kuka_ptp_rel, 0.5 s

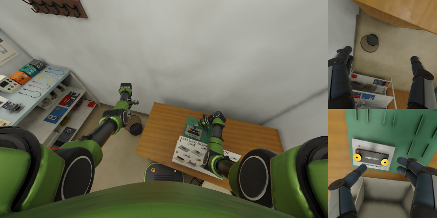R joints 23 8 72 38 -94 68, 474 -312 113, 0 0 -100, -6 -100 0, 67, tips 0 -44 144, 12 40 144, -12 40 143. L joints 8 39 37 -6 -116 -9, 596 305 191, 0 0 -100, -100 0 0, 126, tips 0 75 145, 12 -74 147, -12 -74 147. Torso joints 808. Base. Camera 103 2 1049, 52 2 -86, 3 -100 0

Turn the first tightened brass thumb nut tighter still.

R: PTP_REL {A1 10.00, A2 4.24, A3 -0.34, A4 -2.37, A5 -8.97, A6 -5.87}
R: GRIP(69.8)
R: SET_index({index_x 0.0, index_y 2.1, index_z 0.5})
R: SET_middle({middle_x 0.0, middle_y 1.6, middle_z 0.7})
